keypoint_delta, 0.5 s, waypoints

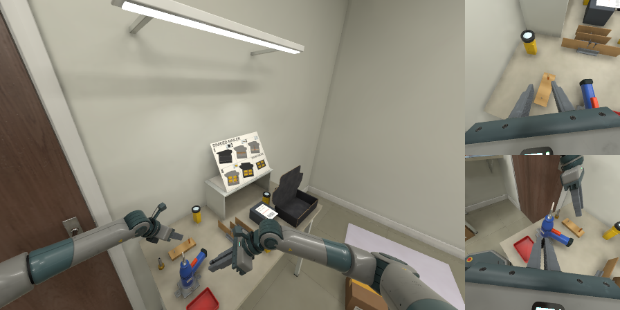R -70 602 381, -73 68 5, 7 0 100, 7. L -270 647 548, 24 82 52, 92 -3 -38, 47. Base. Camera 1568, 0 39 92, 100 0 0

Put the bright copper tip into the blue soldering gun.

R500500500500500507499500493 L496534520561457489571452541 B500500500
